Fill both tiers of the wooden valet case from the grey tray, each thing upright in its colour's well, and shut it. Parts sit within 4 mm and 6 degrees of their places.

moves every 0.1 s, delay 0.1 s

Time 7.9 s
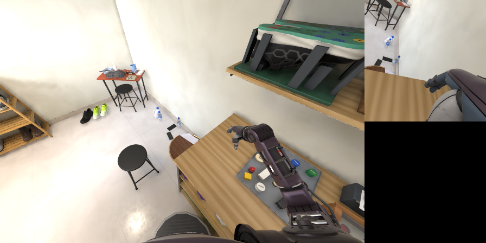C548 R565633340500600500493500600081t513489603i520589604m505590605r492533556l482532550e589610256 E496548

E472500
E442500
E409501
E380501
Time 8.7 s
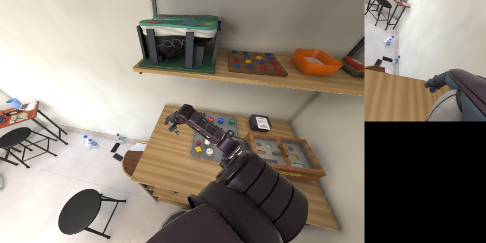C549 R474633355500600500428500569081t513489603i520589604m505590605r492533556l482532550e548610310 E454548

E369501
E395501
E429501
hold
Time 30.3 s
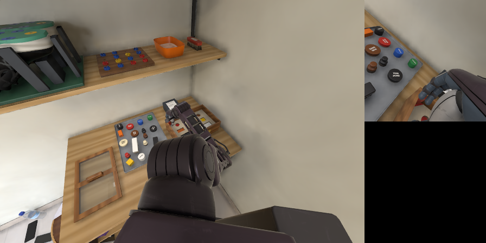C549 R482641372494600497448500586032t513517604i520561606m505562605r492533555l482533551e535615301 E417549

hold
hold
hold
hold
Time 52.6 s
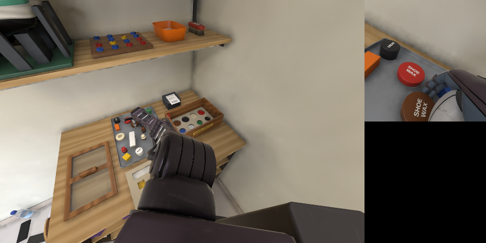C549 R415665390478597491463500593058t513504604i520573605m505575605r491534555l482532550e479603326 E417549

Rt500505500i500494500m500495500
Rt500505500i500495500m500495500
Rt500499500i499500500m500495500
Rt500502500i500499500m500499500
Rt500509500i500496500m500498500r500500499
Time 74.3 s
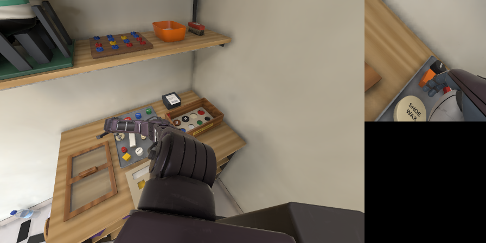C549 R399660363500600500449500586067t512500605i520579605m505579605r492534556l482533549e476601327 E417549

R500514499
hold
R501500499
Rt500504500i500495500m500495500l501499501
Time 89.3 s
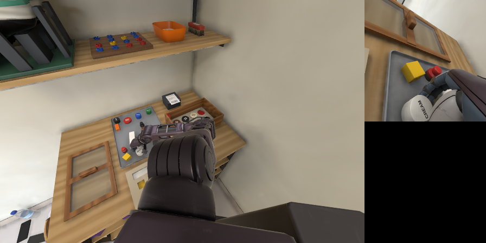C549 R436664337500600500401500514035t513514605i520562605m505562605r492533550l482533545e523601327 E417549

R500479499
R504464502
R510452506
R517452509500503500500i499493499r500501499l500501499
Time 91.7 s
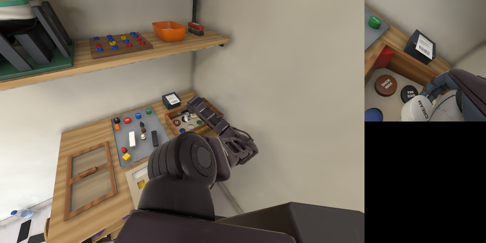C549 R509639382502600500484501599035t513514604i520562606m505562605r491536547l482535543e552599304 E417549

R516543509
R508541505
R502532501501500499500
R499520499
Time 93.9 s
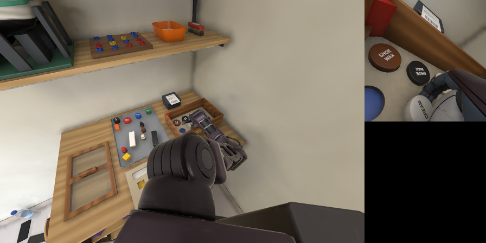C549 R515662385502600500488501599037t513513605i520562606m505562605r491536547l482535543e546607302 E417549

Rt500496500i500505500m500505500
Rt500495500i500506500m500507500r500500503l500499501
Rt500498500m500505500r500499503l500498505
Ri500502500m500502500r500498506l500499503
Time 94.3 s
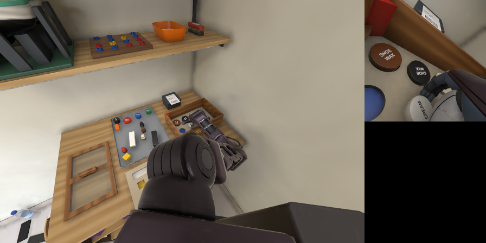C549 R515663385502600500488501599047t513508605i520568606m505568605r491536548l482534544e546607302 E417549

Rt500501500r500500503
Rr500500503l501500501
hold
Rr500500502l500500501
Rl500500501
Rr500500501l500500501
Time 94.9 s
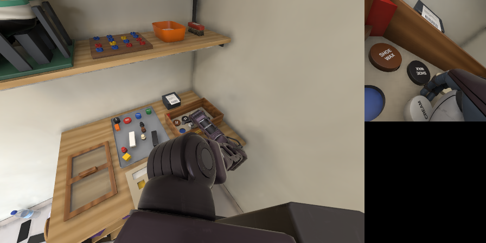C549 R515663385502600500488501599048t513509604i520569606m505569605r491535554l482533548e546607302 E417549

R499491499l500500501
R498478499r500499501l500500501
R494463500
R487452501l501500501
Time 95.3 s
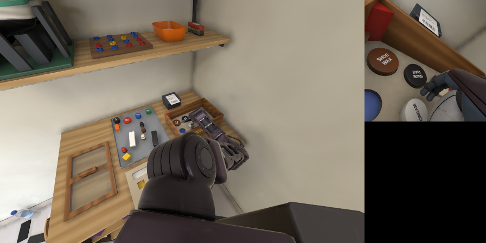C549 R515657385502600500488501599048t513509604i520569606m505569605r491534555l481533549e547606302 E417549

R475451502501499500500t500490500i500510500m500510500
R462456504501497501500
R452467505501495501500e487492527
R444478506501494501500
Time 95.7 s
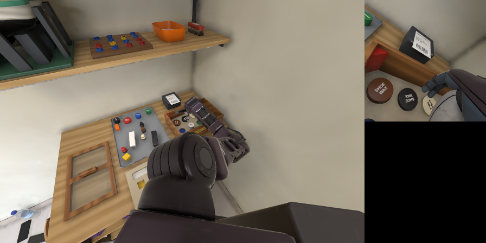C549 R504640387501600501486499599065t512501605i520578606m505578605r491534555l482533550e547602307 E417549

R440488506501493500500
R439494506501494501500e474491533
R439497506501494501500e472488534
R439499506501494501500e467491531
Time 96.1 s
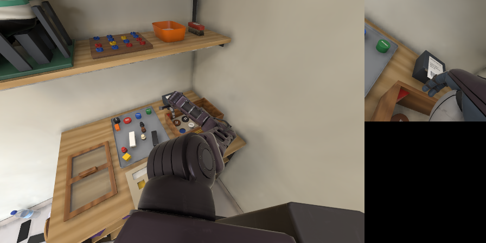C549 R482635389501600502478498597067t513499604i520579606m505579605r491534555l482533550e539600319 E417549

R439499506501494501500e461495527
R439498506501494501500
R439498506501494501500
R438498506501494501500
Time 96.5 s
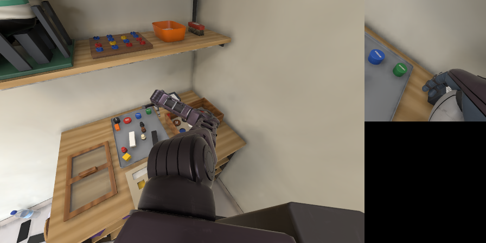C549 R458635392500600503470497595067t513499604i520579606m505579605r491534555l482533550e525597330 E417549

R439498506501494501500
R440498506501494501500
R440498506501494502500
R440498506501494502500
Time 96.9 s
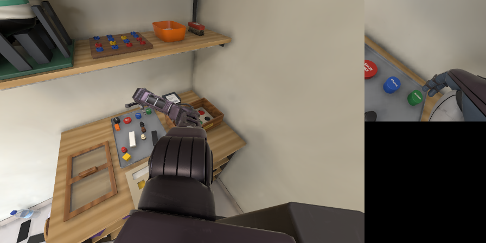C549 R434634395499600504463496593067t513499604i520579606m505579605r491534555l482533550e505594336 E417549

R440498506502494501500
R440499506502494501500
R445499504501494501500
R455499502501495501500
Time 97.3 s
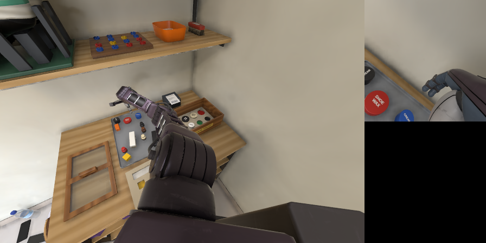C549 R412634398497600505456494590067t513499604i520579606m505579605r491534555l482533550e482592335 E417549

R467499500501496501500
R479499499
R488499498
R495499498
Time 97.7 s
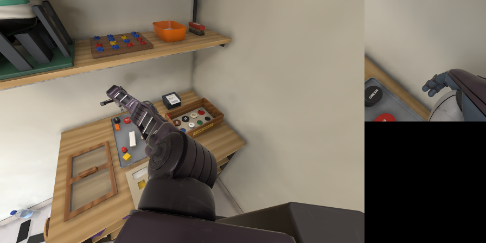C549 R400634400497600506452493588067t513499604i520579606m505579605r491534555l482533550e464585332 E417549

hold
hold
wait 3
R502499498
R503499497
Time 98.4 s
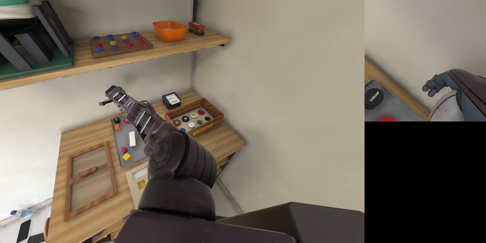C549 R399634399496600506452493588067t513499604i520579606m505579605r491534555l482533550e462584331 E417549

hold
hold
hold
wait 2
R501498499
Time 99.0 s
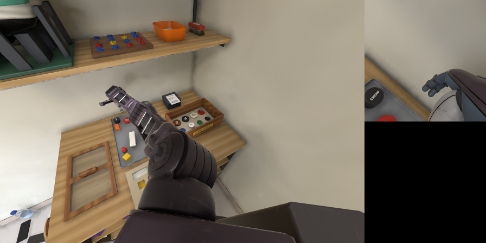C549 R399634399496600506452493588067t513499604i520579606m505579605r491534555l482533550e463585331 E417549

Re502504502
Re504509503
R501499498e504512503
Re503511503
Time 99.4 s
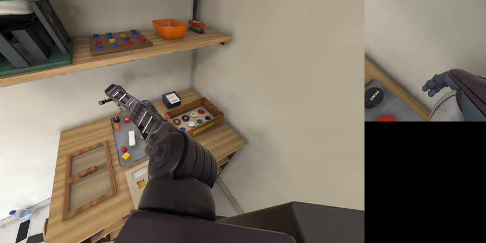C549 R399631399496600506452493588067t513499604i520579606m505579605r491534555l482533550e464584332 E417549

Re503513503
Re503514504
Re503515504
Re502515504
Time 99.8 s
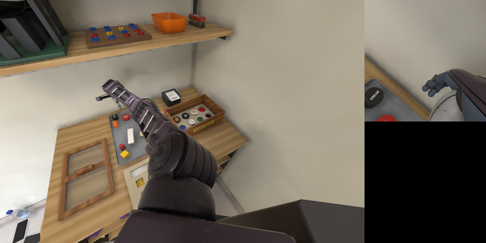C549 R399624399496600506452493588067t513499604i520579606m505579605r491534555l482533550e465583333 E417549

Re501516504
Re501516504
Re500516504
Re499516503
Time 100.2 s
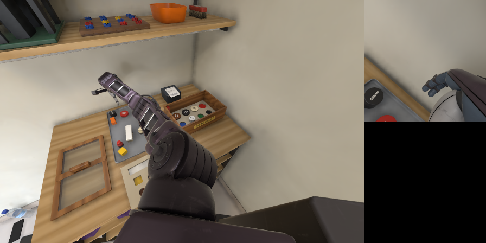C549 R400615399496600506452493588067t513499604i520579606m505579605r491534555l482533550e466580335 E417549

Re499515503
Re499514503
Re498513503
Re497512502
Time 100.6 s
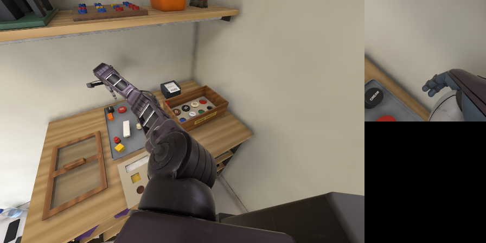C549 R400606399496600506452493588067t513499604i520579606m505579605r491534555l482533550e466577336 E417549

Re497511501
Re497510501
Re498508501
R501500499e498507501
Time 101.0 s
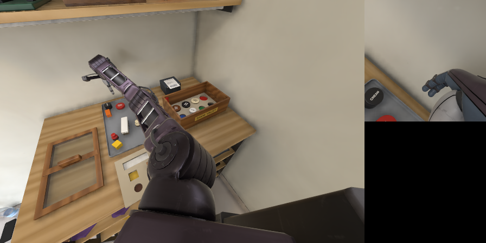C549 R400598399496600506452493588067t513499604i520579606m505579605r491534555l482533550e465573337 E417549

Re498504501
Re499504500
hold
hold
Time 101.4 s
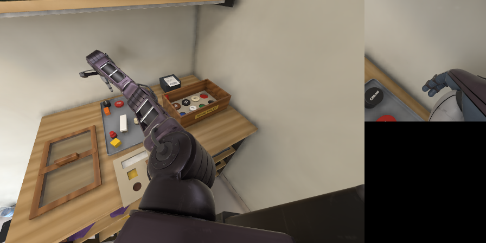C549 R400594399496600506452493588067t513499604i520579606m505579605r491534555l482533550e464572337 E417549

hold
hold
R500515498500499500500
R500530499
R500543499
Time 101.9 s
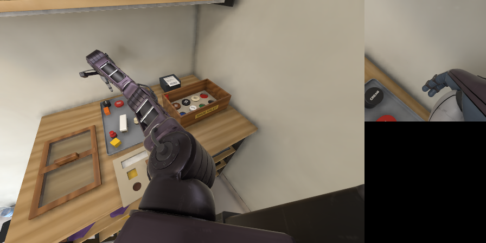C549 R399596399496600506452493587067t513499604i520579606m505579605r491534555l482533550e464573337 E417549

R500544499
R501538498
R501528498
R501515499
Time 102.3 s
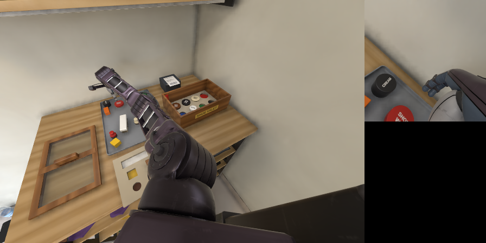C549 R399612399496600506452493587067t513499604i520579606m505579605r491534555l482533550e466580335 E417549

hold
hold
hold
R501505498500493500500
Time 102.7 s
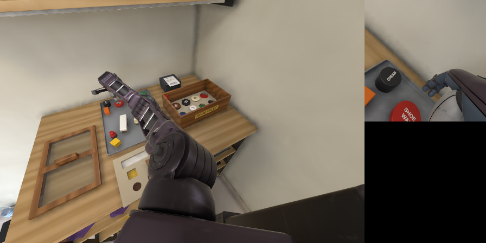C549 R399616399496600506452493587067t513499604i520579606m505579605r491534555l482533550e466581334 E417549

R501511498500486500500
R502514499500482500500
R501514499500482500500
R501515499500488500500
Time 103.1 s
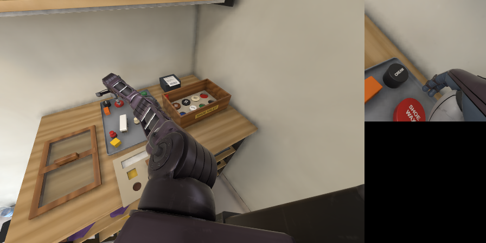C549 R399620399496600505439493579067t513499604i520579606m505579605r491534555l482533550e467582335 E417549

R501516499501494500500
R501511498
hold
hold
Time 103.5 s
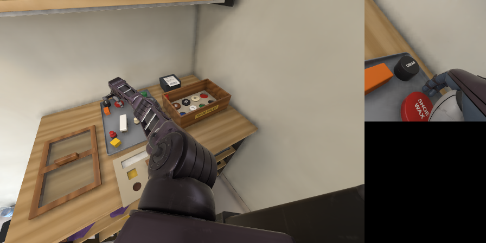C549 R400626399495600505430493572067t513499604i520579606m505579605r491534555l482533550e467583335 E417549

Rt500505500i500496500m500495500
hold
Rt500505500m500495500
Rt500505500i500497500m500495500
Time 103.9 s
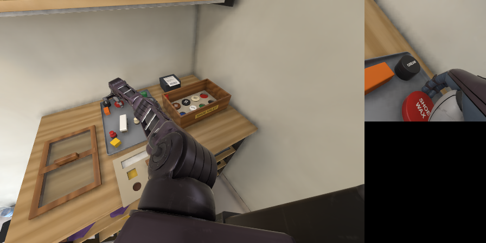C549 R400626399495600505431493572061t513503605i520576606m505575605r491534555l482533550e467583335 E417549

Rt500505500i500496500m500495500
Rt500505500m500495500
Rt500501500i500496500m500498500
Rt500499500i500496500m501500500
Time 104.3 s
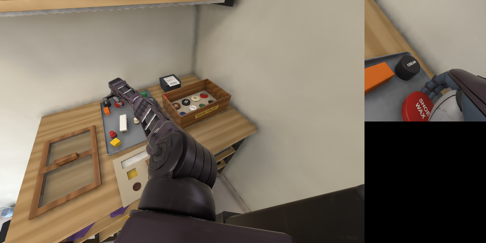C549 R400626399495600505431493572052t513507605i520572606m505571606r491534555l482533550e467583335 E417549

Ri500496500
Rt500504500i500501500m500498500
Rt500511500i499499500m499495499r500500498l500500499
Rt501516499i499496500m499493499l500500498
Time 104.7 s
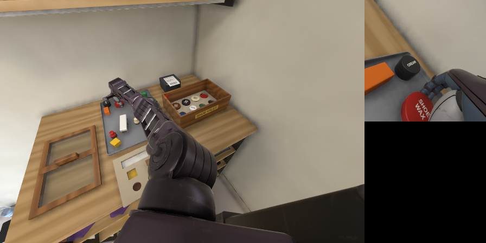C549 R400626399495600505431493572052t513506604i520571606m506570606r491534555l482533549e467583335 E417549

Ri499494500r500500497
Ri500493499m500492498l501500498
Rr500500498l501501498
Rr500500498
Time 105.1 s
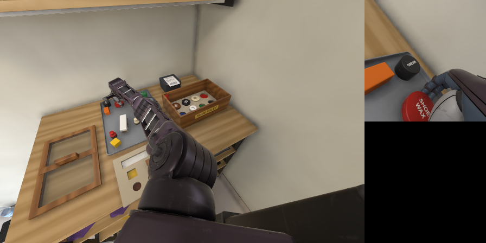C549 R400626399495600505431493572049t513509605i520570605m505570605r492534552l482533547e467583335 E417549

Rt500514499r500500498l500500498
hold
R501492499r500500498l500500498
R502479499
R509464500
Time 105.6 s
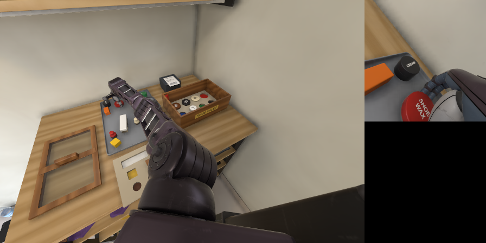C549 R400624399495600505431493572049t513508605i520570605m505569605r492533550l482534544e468583335 E417549

R519454501r500501499l500501499
R531454504500502500500
R543461506499507500500
R552472507499511500500
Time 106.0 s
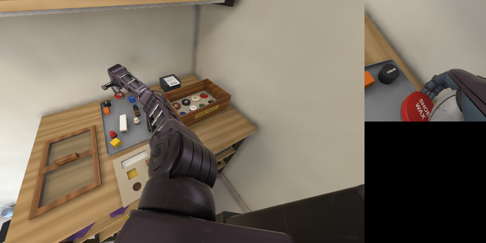C549 R408608401495600506432493573049t513508605i520570605m505569605r492534548l482535543e475580339 E417549

R557481507499511500500i499494500m501493499r500501499e557488515
R559487507499510500500e558486512
R559490507500510499500e552491505
R558492507500510499500e545498499
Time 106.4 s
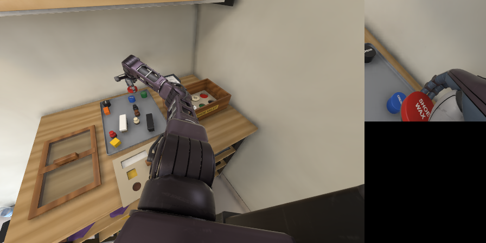C549 R429601404496600505443493582049t513508605i520570605m506570605r492535548l482535543e496576345 E417549

R559493507500510499500e541502496
R560493508499510500500e539502494
R562493509499510499500e538501492
R561493509500510499500e536498492
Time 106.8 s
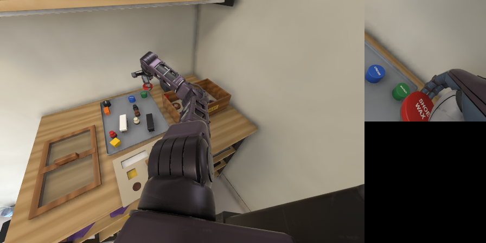C549 R452598407497600506454494589049t513508605i520570605m506570605r492535548l482535543e513577343 E417549

R561493509500510499500e536495491
R560493509500510499500e533496490
R561494509500510499500e531496489
R560494508500510499500e527497489
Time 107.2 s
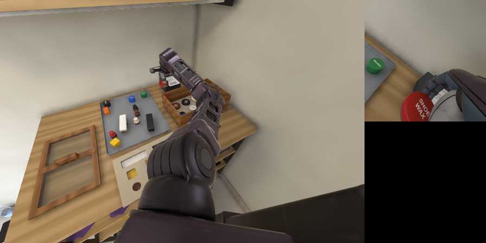C549 R475595411498600506466494594049t513508605i520570605m506570605r492535548l482535543e526576340 E417549

R561493508500510499500e523499489
R560493508500510500500e519500490
R559493508500510500500
R558494508500510499500
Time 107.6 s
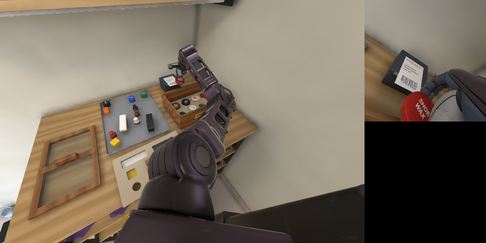C549 R499593414498600506479494598049t513508605i520570605m506570605r492535548l482535543e536576336 E417549

R558496508500510499500
R557502508500511499500
R555512508500512499500
R547525507500510499500
